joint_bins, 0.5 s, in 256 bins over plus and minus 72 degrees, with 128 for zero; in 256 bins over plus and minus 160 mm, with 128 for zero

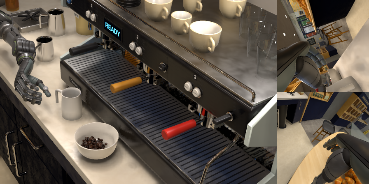R joints 41 71 119 71 -103 39, 568 -451 389, 0 0 -100, 100 0 0, 114, tips 18 -13 147, 25 124 148, 5 125 149, -15 125 145, -33 123 122. L joints -7 43 113 63 -27 -98, 596 449 74, 90 26 -34, -28 96 0, 32, tips 18 -31 148, 25 -81 149, 5 -81 149, -15 -81 145, -33 -84 130. Torso joints 830. Camera 1886 -229 1041, -62 56 -55, 65 76 4

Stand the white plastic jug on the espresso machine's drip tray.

128 128 128 128 128 128 255 128 128 128 128 128 128 128 128 128 128 128 128 128 128 128 120 134 131 138 135 122 73 128 128 128 128 128 128 128 128 128 128 128 128 128 128 128 128
